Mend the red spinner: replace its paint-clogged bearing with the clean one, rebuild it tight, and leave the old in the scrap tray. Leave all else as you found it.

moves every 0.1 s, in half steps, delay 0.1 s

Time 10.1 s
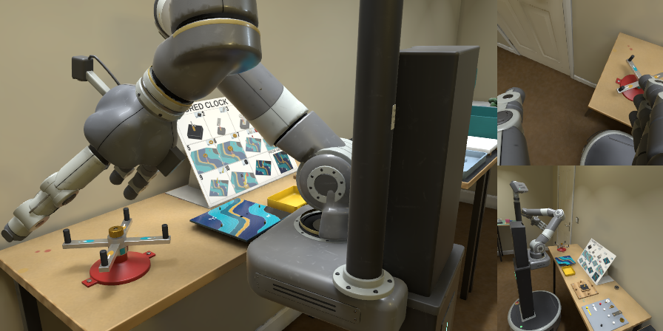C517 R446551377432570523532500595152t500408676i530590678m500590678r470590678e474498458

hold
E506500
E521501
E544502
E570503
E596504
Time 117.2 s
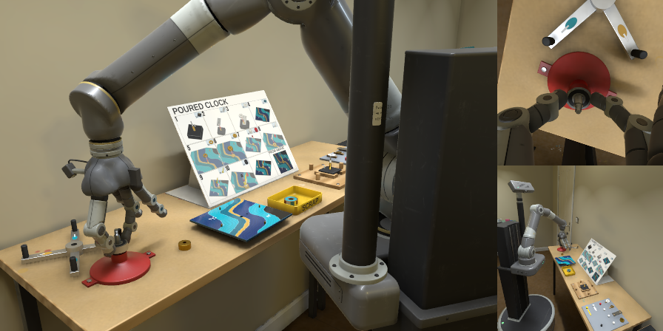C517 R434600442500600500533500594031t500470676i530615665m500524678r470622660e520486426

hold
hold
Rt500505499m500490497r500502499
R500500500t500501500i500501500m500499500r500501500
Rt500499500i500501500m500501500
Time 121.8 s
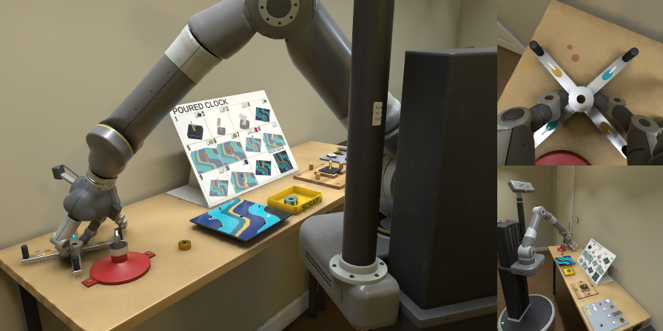C517 R404610458453586518535500594031t500472676i530621660m500527678r470621660e513491426

Rt500517494i500492506m500473490r500492506
Ri500492506r500492506
Rt500517494i500492505m500472489r500492505
Ri500504497r500504497
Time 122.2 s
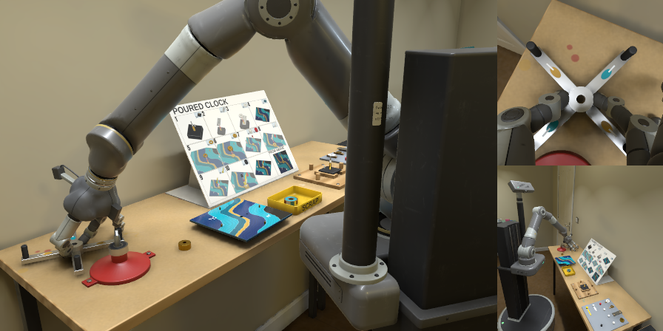C517 R404610458453586518535500594030t500473675i530613666m500527678r470613666e513491426

Ri500510493r500510492
hold
Ri500510492r500510492
Ri500508493
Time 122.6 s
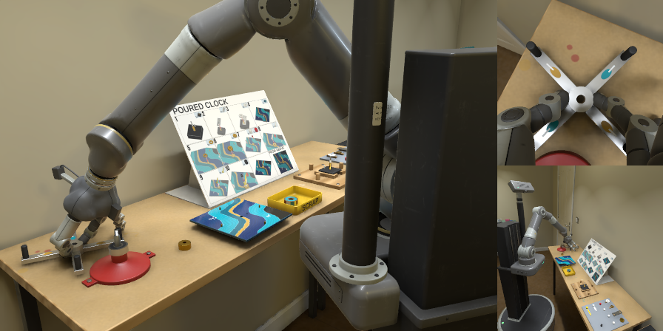C517 R404610458453586518535500594030t500473675i530619661m500527678r470620661e513491426

Rr500505496
Rr500502498
hold
hold
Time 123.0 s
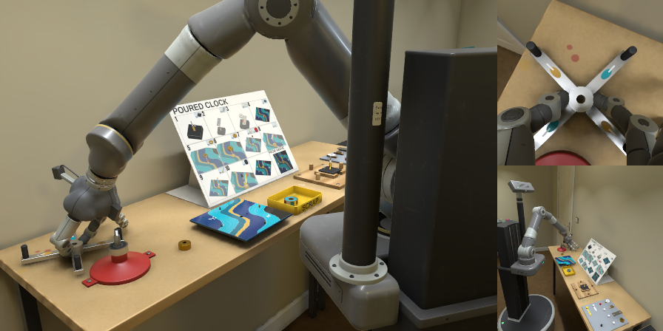C517 R404610458453586518535500594030t500473675i530626656m500527678r470625656e513491426

hold
R500486500
R502470500
R504458498
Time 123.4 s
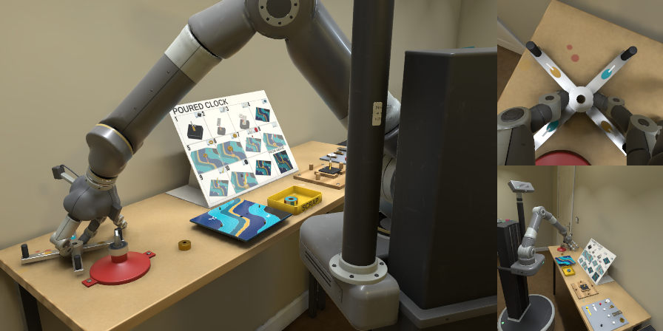C517 R404608458453586518535500594030t500473675i530626655m500527678r470623659e515490426

R506452496498498500500
R514442493498492500500
R525430490500486498500
R537426482500480498500
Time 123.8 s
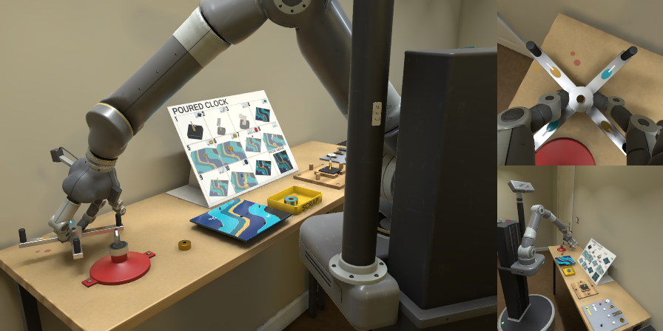C517 R407597457453587515531500595030t500473675i530626655m500527678r470623659e523484429

R546432475500476498500
R554450471500472500500
R558468470500468500500
R560486470498466500500
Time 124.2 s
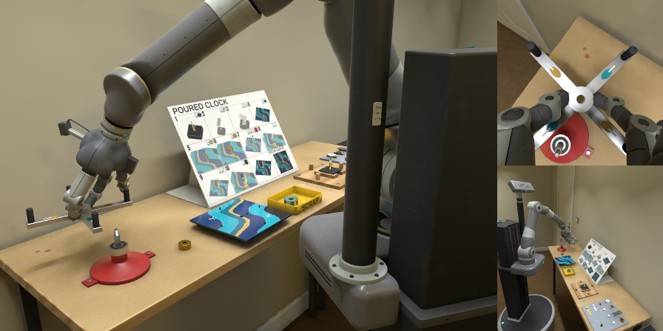C517 R417584451451587506512500599030t500473675i530626655m500527678r470623659e539476435

R560496470498466500500
R560500468500468500500
R556502470500470500500
R539512479498478500500
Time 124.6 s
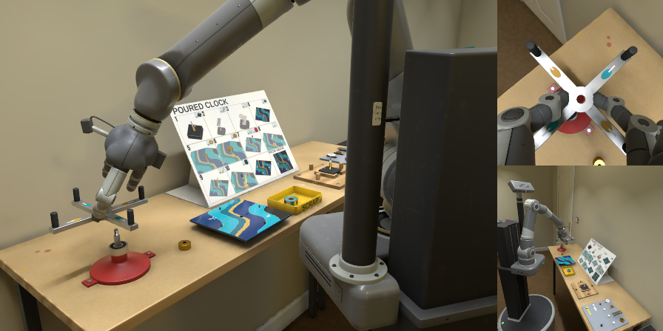C517 R429583445450586495489499599030t500473675i530626655m500527678r470623659e548473438

R521520489498488500500
R506514496
hold
R502498500
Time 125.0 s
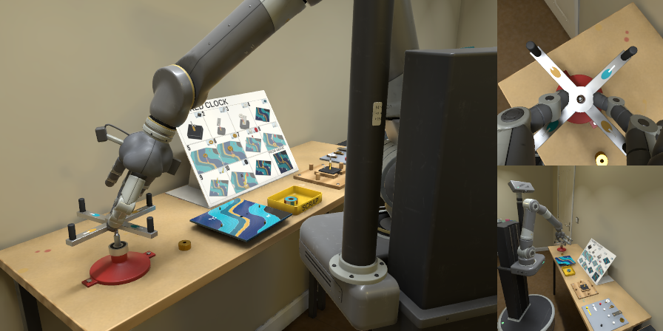C517 R435586441451586489478500598030t500473675i530626655m500527678r470623659e551472439

hold
hold
R500506500
R500514502500498500500
R500518502
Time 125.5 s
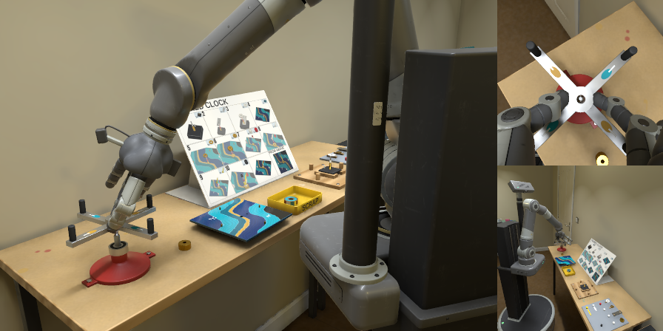C517 R435588441451586489478500597030t500473675i530626655m500527678r470623659e550472439

R502516500
R502508500
hold
hold
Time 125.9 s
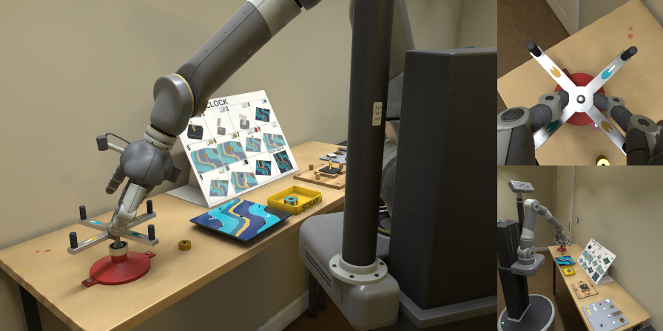C517 R435590442451586489478500597030t500473675i530626655m500527678r470623659e548473440

hold
R500506500
R500514500
R502520500
R502520500
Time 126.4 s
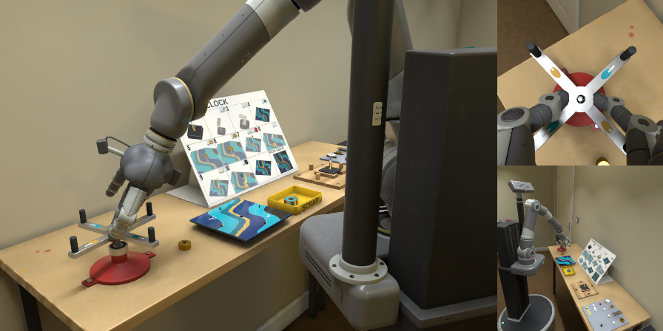C517 R435593442451586489478500597030t500473675i530626655m500527678r470623659e547473440

R500518500
R500514500
R502508500
hold
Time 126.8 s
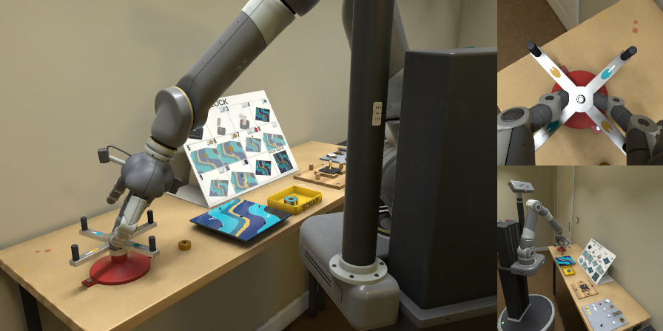C517 R435596442451586489478500597030t500473675i530626655m500526678r470623659e544474440

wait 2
R500500500t500509497m500485495r500502498
Rt500499500m500499500r500501500
R500498500t500498500m500501500
Rt500498500m500503500
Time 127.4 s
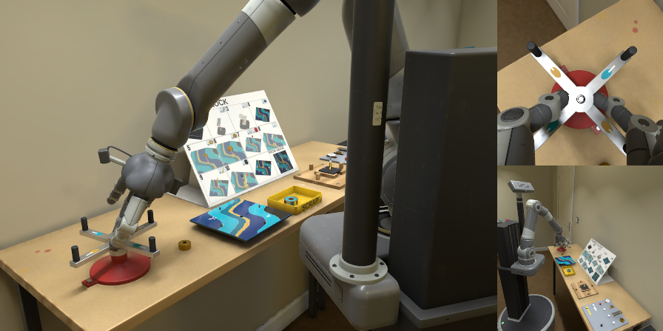C517 R435596442451586489478500597032t500472676i530626655m500527678r470622659e544474440

Rt500497500m500504500r500499501
Rr500501500
R500498500t500497500m500501500
R500484500502498500500i500499501r500501499
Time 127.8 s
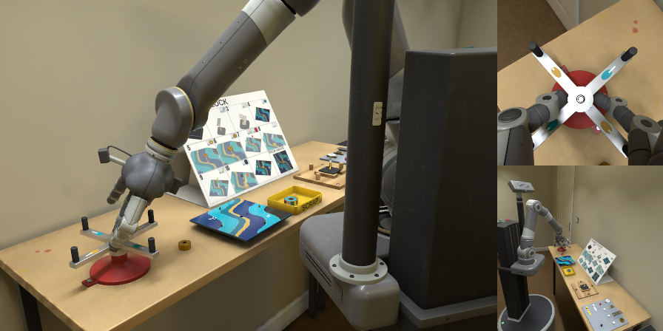C517 R435596441451586489478500597039t500469676i530626655m500531678r470623658e545474440

R502470502504494500500t500498500
R508460507512478499500r500502498
R513460511524460498500i500499501r500503497
R517460513534440498500m500501500
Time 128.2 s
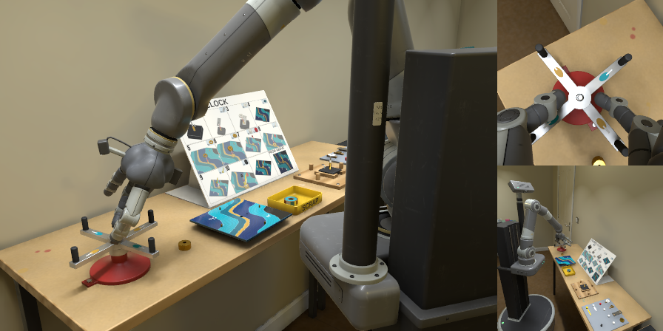C517 R436589442452587489465493594041t500467676i530625656m500531678r470621660e550472440

R523462516540424497500r500504496
R525470520542416495500
R525482518540414495500r500505496
R521490517536414494500r500503497
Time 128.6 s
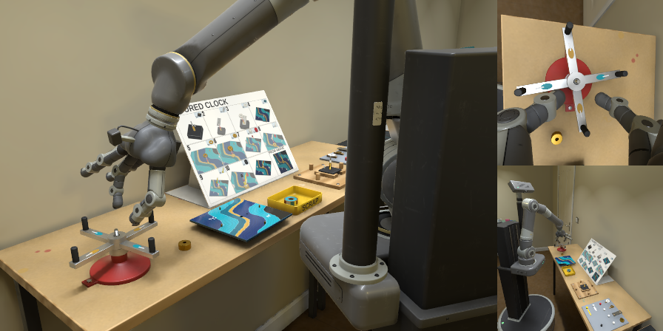C517 R441582446461592491420471552042t500467676i530625657m500532678r470622660e554471441

R523496518534416494500
R523500518532416494500
R523500518530416494500
R523502518529414492500
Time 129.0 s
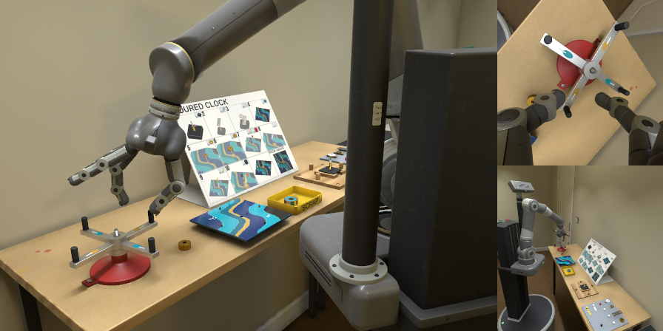C517 R446581450470595493406469484042t500467676i530625657m500532678r470624657e555471441

R523502518527414492500
R523504518525414492500
R523506518523412491500
R523512518521412491500e488502497
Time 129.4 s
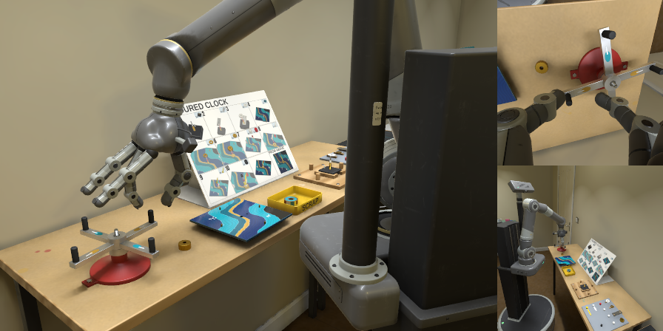C517 R452582454480598495437484424042t500467676i530625657m500532678r470624657e553472442

R523518518517412491500
R523526516515410489500
R525536520513408489500
R523548518511410489500
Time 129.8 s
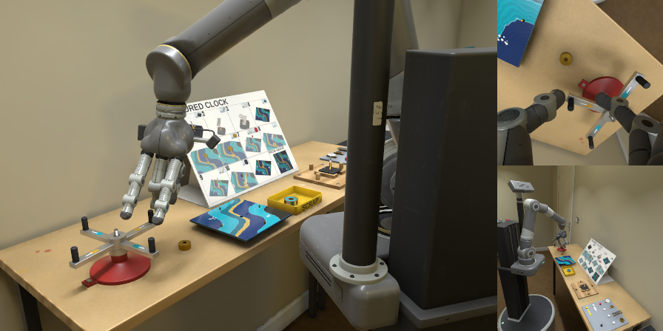C517 R457587458490599497502498400042t500467676i530625657m500532678r470624657e550472443

R523556516509412489500
R519552515507426490500
R513538511504446494500
R510522505502468496500
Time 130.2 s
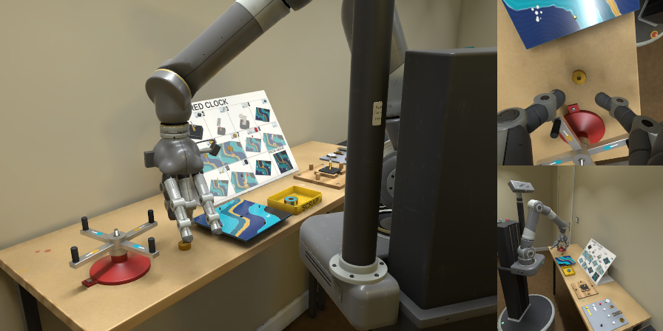C517 R462597461498600499555500417042t500467676i530625657m500532678r470624657e544474445

R504508500500488498500
hold
hold
hold
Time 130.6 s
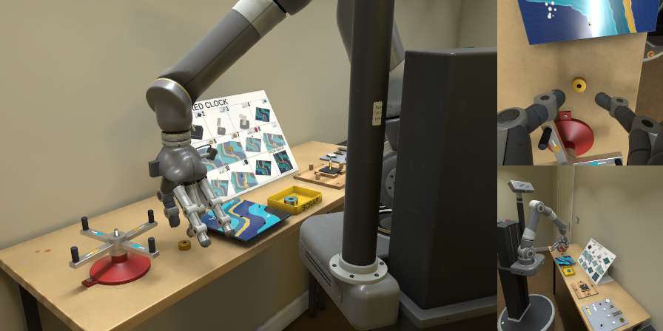C517 R463600462500600500567500426042t500467676i530625657m500532678r470624657e543475446

R500514500
R502528502
R502536502
R502536500
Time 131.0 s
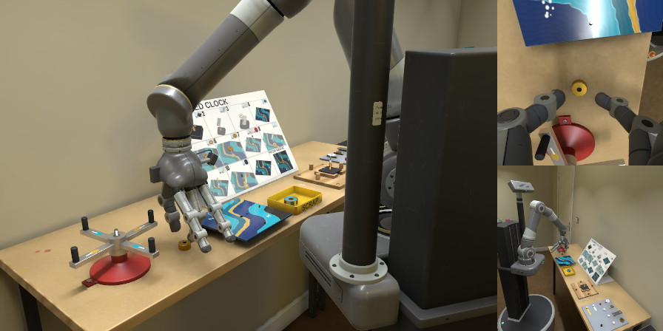C517 R463604462500600500567500425042t500467676i530625657m500532678r470624657e541475447

R500532500
R500524500
hold
R502502500
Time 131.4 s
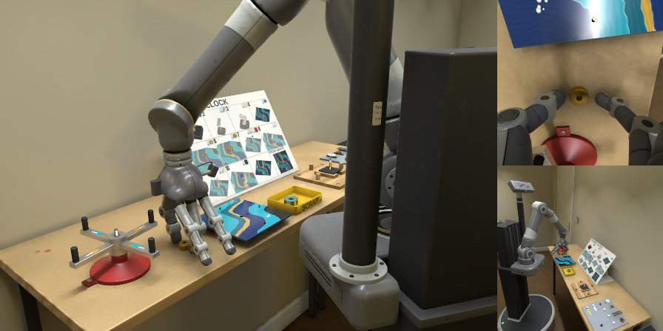C517 R463610462500600500567500425042t500467676i530625657m500532678r470624657e537477448

Rm500499500
hold
Rt500504500m500496500
hold
Rt500505500m500495500
Rt500505500m500496500
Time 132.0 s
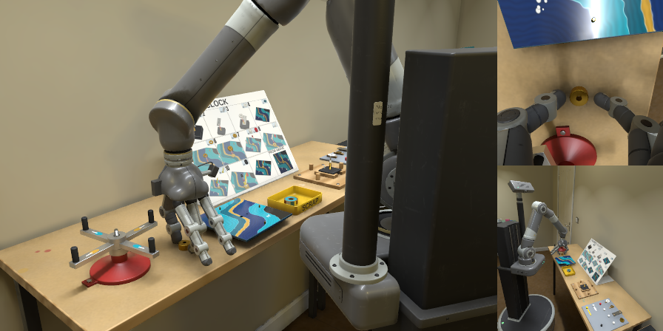C517 R463610462500600500567500425037t500469676i530625657m500529678r470624657e537477448

Rm500496500
Rt500505500m500496500
Rt500505500m500496500
Rt500505500m500496500
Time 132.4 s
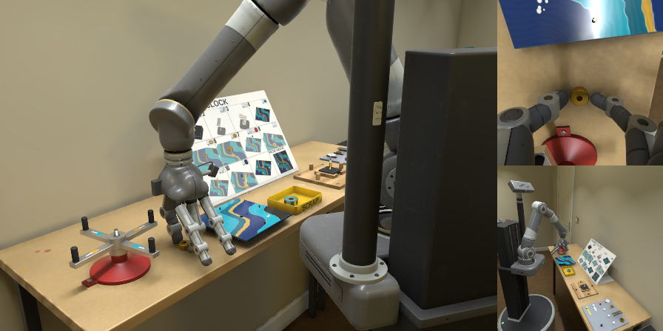C517 R463610462500600500567501425029t500472676i530625657m500524678r470624657e537477448

Rt500505500m500496500
Rt500501500m500499500
Rt500505498i500498501m500492497r500498502
Rt500510496i500495505m500485494r500493506
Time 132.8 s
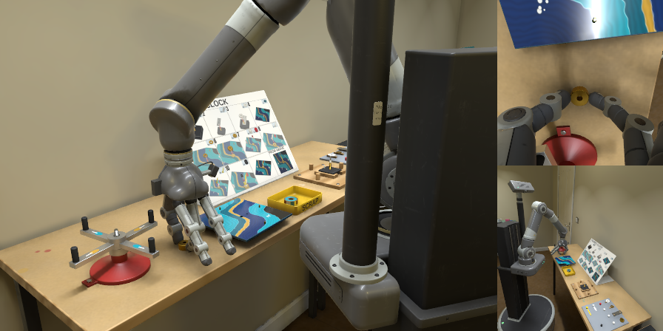C517 R463610462500600500567501425024t500474676i530624658m500522678r470624657e537477448

Rt500514495i500493506m500480492r500493506
Ri500492506m500482493r500492506
Ri500492506m500482493r500492506
Ri500492506r500492506
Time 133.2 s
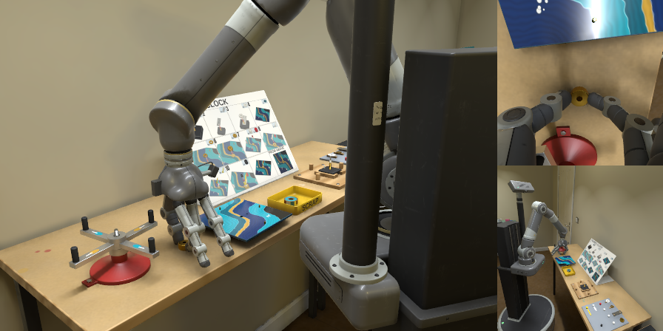C517 R463611462500600500567501425022t500475675i530616664m500520677r470616664e537477448

Ri500492505r500492505
Ri500507495r500507495
Ri500508494r500508494
Ri500508494r500508494
